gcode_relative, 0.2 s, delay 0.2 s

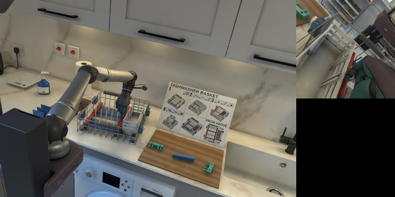R 594 -94 71, -1 5 -100, -99 -14 0, 21, tips 15 22 124, 15 71 125, 7 45 63, -10 43 56, -22 42 51. Base. Camera -634 -571 900, 85 23 -47, 33 -94 13

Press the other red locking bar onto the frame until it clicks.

G91 G1 X0.7 Y-0.4 Z-1.5 A0.0 B0.0 C0.0 S5.8
